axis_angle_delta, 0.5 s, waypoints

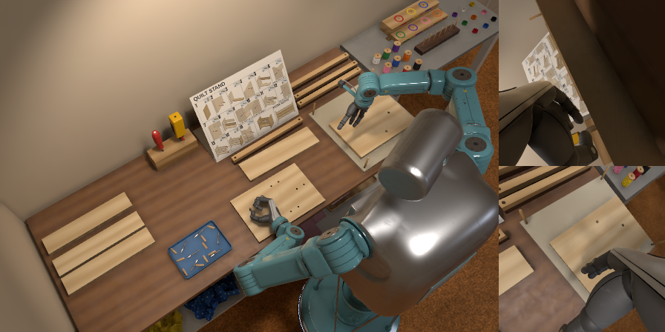R 460 -209 1011, -6 58 -81, 16 -80 -59, 96, tips 15 -12 123, 21 104 125, 4 107 125. L 443 239 858, 73 60 -33, -65 76 -6, 6, tips 17 -32 106, 18 -63 107, 7 -44 73. Base. Camera -170 630 2397, 43 -27 -86, -57 -82 -2

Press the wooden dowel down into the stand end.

right position: 0.0 0.0 0.0; gripper: 9.6; thumb: 0.0 0.1 0.0; index: 0.0 0.2 -0.1; middle: 0.0 0.0 0.0
left position: -0.8 -0.7 0.7; rotation: 0.39 -0.60 0.70 0.1; gripper: 0.7; thumb: 0.0 0.0 0.0; index: 0.0 0.0 0.0; middle: 0.0 0.0 0.0
base: 0.0 0.0 0.0
